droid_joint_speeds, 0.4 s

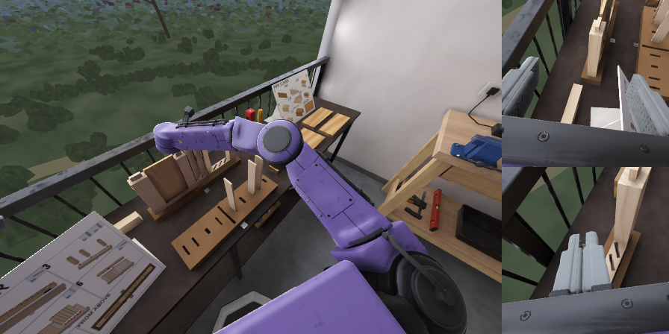R joints 107 -4 58 55 40 91 72, 723 -68 1060, 68 -47 -57, -57 -82 0, 5. L joints 125 98 74 102 111 80 -82, 489 396 1179, 52 -70 -49, -84 -53 -15, 94. Torso joints 768. Base. Camera 123 -31 1483, 62 -27 -73, -40 -92 0

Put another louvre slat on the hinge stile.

[-0.01, -0.01, 0.00, -0.01, 0.00, 0.00, 0.00, 0.79, 0.00, 0.00, 0.00, 0.00, 0.00, 0.00, 0.00, 0.00, 0.000, 0.000, 0.000, 0.000]
